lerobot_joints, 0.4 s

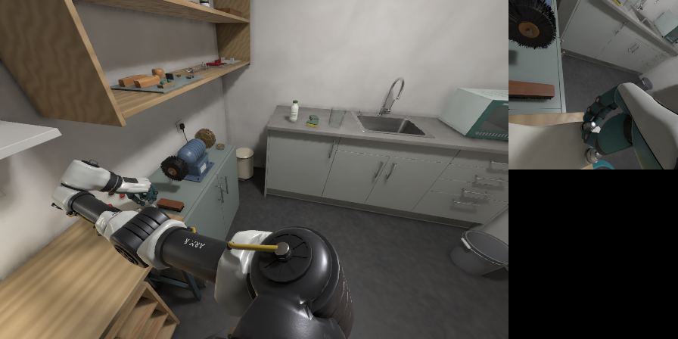R joints 65 3 29 -35 -106 106, 596 -368 1026, 0 -1 -100, -42 -91 1, 10, tips 16 33 124, 25 57 125, 6 59 127, -10 43 56, -22 42 51. Torso joints 417. Base. Camera 31 -85 1535, 31 -74 -60, -92 -39 1
{"j1.pos": 65.0, "j2.pos": 2.9, "j3.pos": 29.2, "j4.pos": -35.0, "j5.pos": -106.1, "j6.pos": 105.9, "grip.pos": 11, "thumb_x.pos": 15.6, "thumb_y.pos": 32.5, "thumb_z.pos": 124.1, "index_x.pos": 24.5, "index_y.pos": 56.6, "index_z.pos": 125.5, "middle_x.pos": 5.6, "middle_y.pos": 58.6, "middle_z.pos": 126.6, "ring_x.pos": -9.8, "ring_y.pos": 42.7, "ring_z.pos": 56.1, "little_x.pos": -21.8, "little_y.pos": 42.0, "little_z.pos": 50.8, "t1.pos": 417.4, "forward.pos": 0.0, "left.pos": 0.0, "turn_left.pos": 0.0}

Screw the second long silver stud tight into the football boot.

{"j1.pos": 57.3, "j2.pos": 2.8, "j3.pos": 44.2, "j4.pos": -36.9, "j5.pos": -104.6, "j6.pos": 91.3, "grip.pos": 26, "thumb_x.pos": 15.5, "thumb_y.pos": 26.7, "thumb_z.pos": 124.2, "index_x.pos": 24.7, "index_y.pos": 66.8, "index_z.pos": 124.6, "middle_x.pos": 5.6, "middle_y.pos": 67.4, "middle_z.pos": 125.7, "ring_x.pos": -9.8, "ring_y.pos": 41.0, "ring_z.pos": 60.1, "little_x.pos": -21.8, "little_y.pos": 41.0, "little_z.pos": 53.8, "t1.pos": 417.4, "forward.pos": 0.0, "left.pos": 0.0, "turn_left.pos": 0.0}
